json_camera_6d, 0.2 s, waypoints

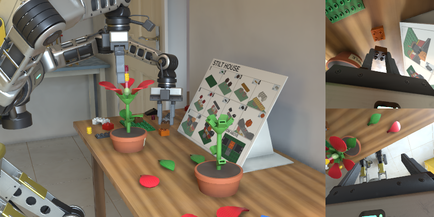R -117 -93 1126, 1 97 26, 13 25 -96, 110. L 11 46 1451, -2 100 4, 99 3 -17, 30. Base. Camera 475, -2 -97 -26
{"right": {"position": [-0.117, -0.093, 1.126], "rotation": [0.992, -0.047, 0.121, 0.128, 0.253, -0.959], "gripper": 0.110}, "left": {"position": [0.011, 0.046, 1.451], "rotation": [0.169, -0.034, 0.985, 0.985, 0.030, -0.168], "gripper": 0.030}, "base": [0.000, 0.000, 0.000]}

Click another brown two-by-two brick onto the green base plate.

{"right": {"position": [-0.117, -0.094, 1.126], "rotation": [0.992, -0.047, 0.120, 0.128, 0.252, -0.959], "gripper": 0.110}, "left": {"position": [-0.019, 0.031, 1.497], "rotation": [-0.069, -0.032, 0.997, 0.997, -0.033, 0.068], "gripper": 0.020}, "base": [0.000, 0.000, 0.000]}
